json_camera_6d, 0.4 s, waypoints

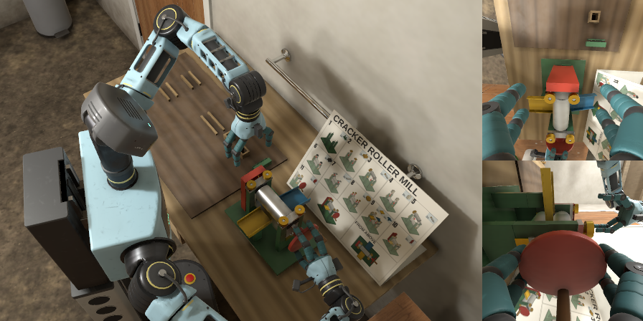R 163 205 1267, -42 -75 51, 0 -56 -83, 82, tips 18 -49 131, 19 49 132, -19 51 132, -19 -51 131. L 21 -33 1270, 3 61 79, 79 -50 36, 91, tips 19 54 131, 19 -53 131, -19 -53 131, -19 53 131. Base. Camera 2119, -1 -57 -82
{"right": {"position": [0.163, 0.205, 1.267], "rotation": [-0.907, 0.350, -0.235, -0.002, -0.561, -0.828], "gripper": 0.082, "thumb": [0.018, -0.049, 0.131], "index": [0.019, 0.049, 0.132], "middle": [-0.019, 0.051, 0.132], "ring": [-0.019, -0.051, 0.131]}, "left": {"position": [0.021, -0.033, 1.270], "rotation": [-0.614, -0.616, 0.493, 0.789, -0.500, 0.358], "gripper": 0.091, "thumb": [0.019, 0.054, 0.131], "index": [0.019, -0.053, 0.131], "middle": [-0.019, -0.053, 0.131], "ring": [-0.019, 0.053, 0.131]}, "base": [0.000, 0.000, 0.000]}

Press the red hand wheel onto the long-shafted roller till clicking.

{"right": {"position": [0.153, 0.193, 1.275], "rotation": [-0.907, 0.351, -0.234, -0.003, -0.560, -0.828], "gripper": 0.067, "thumb": [0.017, -0.018, 0.129], "index": [0.024, 0.007, 0.125], "middle": [-0.014, 0.006, 0.126], "ring": [-0.014, -0.006, 0.124]}, "left": {"position": [0.021, -0.033, 1.269], "rotation": [-0.614, -0.615, 0.494, 0.789, -0.500, 0.358], "gripper": 0.091, "thumb": [0.019, 0.054, 0.131], "index": [0.019, -0.053, 0.131], "middle": [-0.019, -0.053, 0.131], "ring": [-0.019, 0.054, 0.131]}, "base": [0.000, 0.000, 0.000]}
